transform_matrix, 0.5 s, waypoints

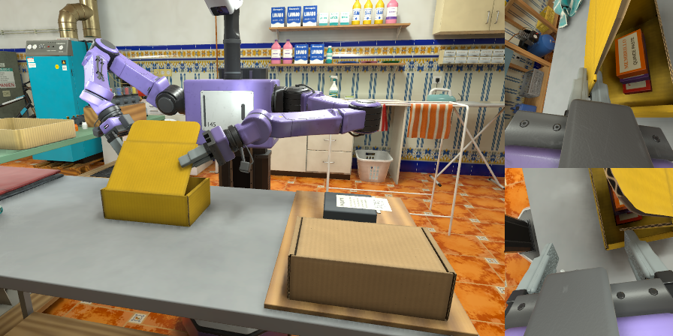R 421 -191 934, 1 57 -82, 100 -3 0, 94. L 529 13 946, 38 -83 -42, -70 5 -72, 8. Base. Camera 1299 374 1166, -94 -22 -27, -23 97 0
right matrix: 0.022 1.000 0.014 0.421 0.819 -0.027 0.574 -0.191 0.574 -0.001 -0.819 0.934; gripper: 0.094
left matrix: -0.612 -0.696 0.376 0.529 -0.563 0.049 -0.825 0.013 0.556 -0.717 -0.421 0.946; gripper: 0.008
base: 0.000 0.000 0.000

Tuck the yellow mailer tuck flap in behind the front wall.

right matrix: 0.001 0.997 0.083 0.447 0.922 -0.034 0.385 -0.211 0.387 0.076 -0.919 1.017
left matrix: -0.721 -0.527 0.450 0.516 -0.553 0.047 -0.832 0.013 0.417 -0.849 -0.326 0.930; gripper: 0.000
